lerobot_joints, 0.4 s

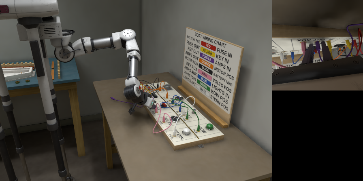R joints 3 101 120 110 -62 -98 -146, 665 -269 48, 64 37 -67, -50 87 0, 23. Torso joints 655. Base. Camera 234 -1336 700, 27 86 -43, 95 -30 -1
{"j1.pos": 3.4, "j2.pos": 100.7, "j3.pos": 119.7, "j4.pos": 109.8, "j5.pos": -62.0, "j6.pos": -98.0, "j7.pos": -146.3, "grip.pos": 21, "t1.pos": 654.8, "forward.pos": 0.0, "left.pos": 0.0, "turn_left.pos": 0.0}

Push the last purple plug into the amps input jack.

{"j1.pos": 4.0, "j2.pos": 101.6, "j3.pos": 117.1, "j4.pos": 112.9, "j5.pos": -63.6, "j6.pos": -100.1, "j7.pos": -147.2, "grip.pos": 21, "t1.pos": 654.9, "forward.pos": 0.0, "left.pos": -0.1, "turn_left.pos": 0.0}
